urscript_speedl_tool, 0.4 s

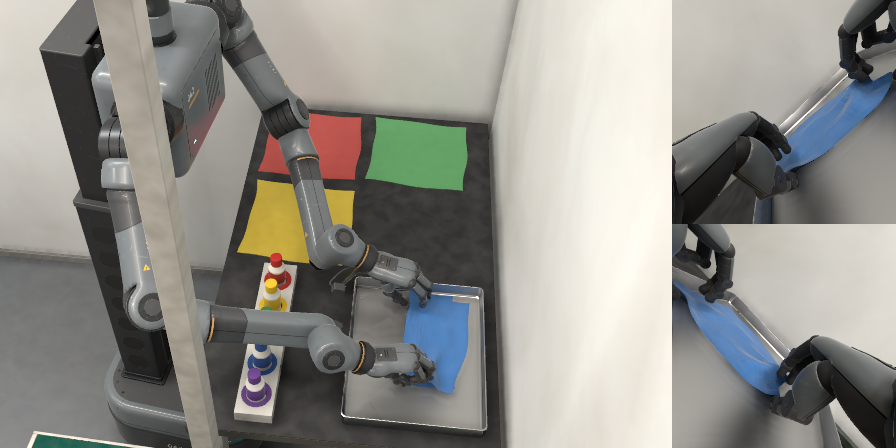R 192 1463 918, 42 91 -3, 90 -42 14, 28, tips 17 25 123, 26 69 124, 6 69 125, -13 40 67. L 204 1460 1115, 42 91 -3, -88 42 22, 29, tips 17 -24 124, 26 -69 124, 6 -69 125, -13 -40 66. Base. Camera 1492, 2 74 68, 100 -2 0

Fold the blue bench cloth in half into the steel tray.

speedl(in_tool([0.001, -0.002, -0.011, 0.02, 0.02, 0.00]), a=5) # right
rq_move(175) # right
set_thumb([0.000, -0.003, 0.000]) # right
set_index([0.000, 0.000, 0.000]) # right
set_middle([0.000, 0.000, 0.000]) # right
set_ring([0.000, 0.000, 0.000]) # right
speedl(in_tool([0.000, -0.001, -0.010, -0.02, 0.00, 0.00]), a=5) # left
rq_move(178) # left
set_thumb([0.000, 0.000, 0.000]) # left
set_index([0.000, 0.000, 0.000]) # left
set_middle([0.000, 0.000, 0.000]) # left
set_ring([0.000, 0.000, 0.000]) # left
set_base([0.000, 0.000, 0.000])
